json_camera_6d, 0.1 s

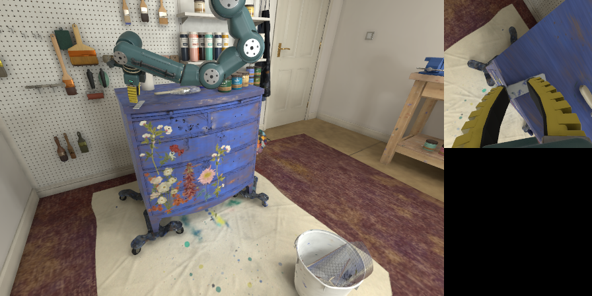R -379 -220 884, -25 60 76, -7 -79 60, 31. Base. Camera 1119, 1 -88 -47
{"arm": {"position": [-0.379, -0.220, 0.884], "rotation": [-0.966, -0.094, -0.242, -0.074, -0.793, 0.605], "gripper": 0.031}, "base": [0.000, 0.000, 0.000]}

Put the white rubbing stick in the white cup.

{"arm": {"position": [-0.377, -0.210, 0.872], "rotation": [-0.971, -0.063, -0.230, -0.053, -0.883, 0.466], "gripper": 0.030}, "base": [0.000, 0.000, 0.000]}
